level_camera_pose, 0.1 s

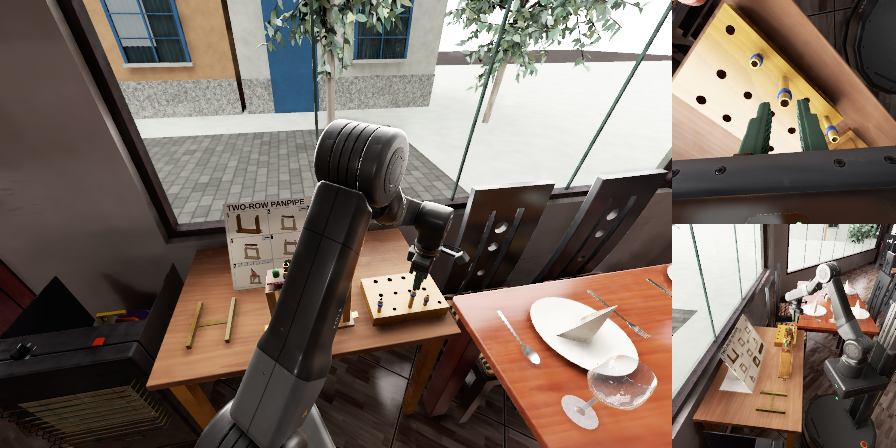R 243 599 536, 0 100 0, -52 0 -85, 24. Base. Camera 766, 0 59 81, 100 0 0
R561650384500600500448500415024 B500500500

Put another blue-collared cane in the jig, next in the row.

R561654384500600500448500415024
